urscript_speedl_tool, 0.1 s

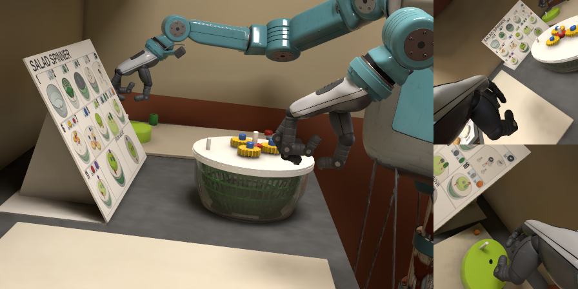R -191 298 1505, 0 100 0, -97 0 -24, 11, tips 17 28 106, 17 65 108, 6 43 74. L 152 226 800, 0 100 0, 97 0 -23, 10, tips 18 -29 107, 18 -65 108, 7 -44 74. Base. Camera 402, 3 25 97, 99 -11 0

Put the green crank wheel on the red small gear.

speedl(in_tool([-0.002, -0.002, 0.004, 0.00, 0.00, 0.00]), a=5) # right
rq_move(225) # right
set_thumb([0.000, 0.000, 0.000]) # right
set_index([0.000, 0.000, 0.000]) # right
set_middle([0.000, 0.000, 0.000]) # right
speedl(in_tool([0.000, 0.000, 0.000, 0.00, 0.00, 0.00]), a=5) # left
rq_move(229) # left
set_thumb([0.000, 0.000, 0.000]) # left
set_index([0.000, 0.000, 0.000]) # left
set_middle([0.000, 0.000, 0.000]) # left
set_base([0.000, 0.000, 0.00])
